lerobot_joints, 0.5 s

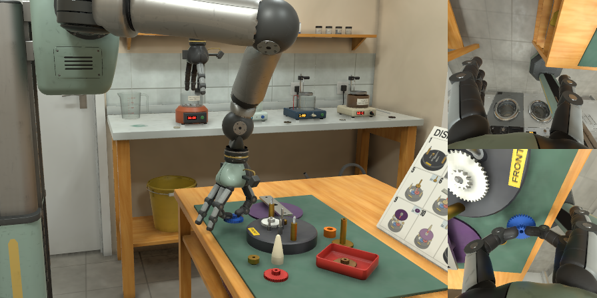R joints 86 27 -122 110 -60 -13 -28, 397 -135 892, -5 -2 -100, -95 -32 5, 9, tips 0 -15 128, 23 83 143, 0 11 130, -23 87 141. L joints -20 129 8 116 -58 25 -137, 441 430 1165, 0 0 -100, 0 -100 0, 126, tips 0 76 145, 23 -74 147, 0 -74 147, -23 -74 147. Torso joints 876. Base. Camera 59 -1200 1320, 28 94 -22, 96 -28 1
{"right_j1.pos": 85.7, "right_j2.pos": 27.2, "right_j3.pos": -122.1, "right_j4.pos": 110.1, "right_j5.pos": -60.2, "right_j6.pos": -12.6, "right_j7.pos": -28.2, "right_grip.pos": 7, "right_thumb_x.pos": 0.0, "right_thumb_y.pos": -15.3, "right_thumb_z.pos": 128.2, "right_index_x.pos": 23.0, "right_index_y.pos": 83.3, "right_index_z.pos": 142.5, "right_middle_x.pos": 0.0, "right_middle_y.pos": 11.1, "right_middle_z.pos": 130.0, "right_ring_x.pos": -23.0, "right_ring_y.pos": 86.6, "right_ring_z.pos": 141.4, "left_j1.pos": -20.5, "left_j2.pos": 129.2, "left_j3.pos": 8.5, "left_j4.pos": 115.8, "left_j5.pos": -58.3, "left_j6.pos": 25.4, "left_j7.pos": -136.6, "left_grip.pos": 100, "left_thumb_x.pos": 0.0, "left_thumb_y.pos": 75.7, "left_thumb_z.pos": 144.9, "left_index_x.pos": 23.0, "left_index_y.pos": -74.1, "left_index_z.pos": 146.5, "left_middle_x.pos": 0.0, "left_middle_y.pos": -74.1, "left_middle_z.pos": 146.5, "left_ring_x.pos": -23.0, "left_ring_y.pos": -74.1, "left_ring_z.pos": 146.5, "t1.pos": 876.4, "forward.pos": 0.0, "left.pos": 0.0, "turn_left.pos": 0.0}

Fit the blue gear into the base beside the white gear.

{"right_j1.pos": 94.1, "right_j2.pos": 34.4, "right_j3.pos": -124.1, "right_j4.pos": 108.7, "right_j5.pos": -61.2, "right_j6.pos": -4.7, "right_j7.pos": -54.9, "right_grip.pos": 0, "right_thumb_x.pos": 0.0, "right_thumb_y.pos": -3.4, "right_thumb_z.pos": 120.7, "right_index_x.pos": 23.0, "right_index_y.pos": 78.3, "right_index_z.pos": 145.3, "right_middle_x.pos": 0.0, "right_middle_y.pos": -8.3, "right_middle_z.pos": 116.8, "right_ring_x.pos": -23.0, "right_ring_y.pos": 82.9, "right_ring_z.pos": 143.3, "left_j1.pos": -20.5, "left_j2.pos": 129.2, "left_j3.pos": 8.4, "left_j4.pos": 115.8, "left_j5.pos": -58.3, "left_j6.pos": 25.4, "left_j7.pos": -136.7, "left_grip.pos": 100, "left_thumb_x.pos": 0.0, "left_thumb_y.pos": 75.7, "left_thumb_z.pos": 144.9, "left_index_x.pos": 23.0, "left_index_y.pos": -74.1, "left_index_z.pos": 146.5, "left_middle_x.pos": 0.0, "left_middle_y.pos": -74.1, "left_middle_z.pos": 146.5, "left_ring_x.pos": -23.0, "left_ring_y.pos": -74.1, "left_ring_z.pos": 146.5, "t1.pos": 876.3, "forward.pos": 0.0, "left.pos": 0.0, "turn_left.pos": 0.0}
